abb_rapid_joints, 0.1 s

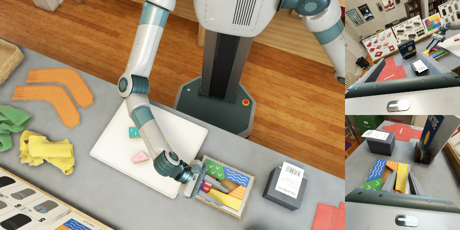R joints 50 12 -53 71 -97 56 -49, 702 120 56, 12 81 -57, 99 -14 0, 42. L joints -1 37 59 135 86 -89 157, 453 484 341, 88 -35 -33, -42 -89 -19, 128. Torso joints 795. Base. Camera 905 39 1115, -40 -16 -90, -27 96 -4
T_ROB_R: MoveAbsJ [49.6,12.0,-53.4,71.0,-97.3,55.5,-49.3], vmax, fine, tool0;
T_ROB_R: g_MoveTo 41.9;
T_ROB_L: MoveAbsJ [-1.1,37.4,58.8,134.6,85.9,-89.0,157.3], vmax, fine, tool0;
T_ROB_L: g_MoveTo 128.0;
Set_torso [794.7];
Set_base [0.0,0.0,0.0];

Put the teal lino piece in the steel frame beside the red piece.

T_ROB_R: MoveAbsJ [49.3,16.5,-53.2,78.9,-98.9,56.0,-46.2], vmax, fine, tool0;
T_ROB_L: MoveAbsJ [-1.1,37.4,58.8,134.7,85.9,-89.0,157.4], vmax, fine, tool0;
